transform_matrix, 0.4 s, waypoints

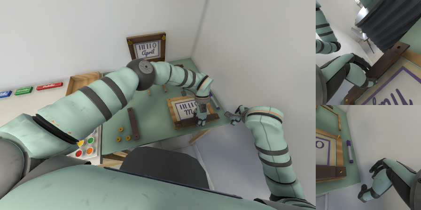R 386 -304 93, 0 0 -100, 90 -44 0, 25, tips 13 13 90, 13 66 91, 5 37 62. L 365 -140 46, -1 1 -100, 93 37 0, 27, tips 13 -20 104, 17 -59 105, 3 -59 105. Base. Head 10 53. Camera 118 11 572, 50 11 -86, 18 -98 -2
right matrix: 0.441 0.897 0.004 0.386 0.897 -0.441 0.001 -0.304 0.002 0.003 -1.000 0.093; gripper: 0.025; thumb: 0.013 0.013 0.090; index: 0.013 0.066 0.091; middle: 0.005 0.037 0.062
left matrix: -0.366 0.931 -0.007 0.365 0.931 0.366 0.009 -0.140 0.011 -0.004 -1.000 0.046; gripper: 0.027; thumb: 0.013 -0.020 0.104; index: 0.017 -0.059 0.105; middle: 0.003 -0.059 0.105
base: 0.000 0.000 0.000
head: 0.180 0.932

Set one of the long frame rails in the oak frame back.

right matrix: 0.435 0.900 0.005 0.387 0.900 -0.435 -0.001 -0.304 0.001 0.005 -1.000 0.093; thumb: 0.012 0.011 0.091; index: 0.013 0.065 0.091
left matrix: -0.365 0.931 -0.007 0.364 0.931 0.366 0.009 -0.141 0.011 -0.003 -1.000 0.036; gripper: 0.012; thumb: 0.014 -0.032 0.101; index: 0.017 -0.050 0.103; middle: 0.003 -0.054 0.103
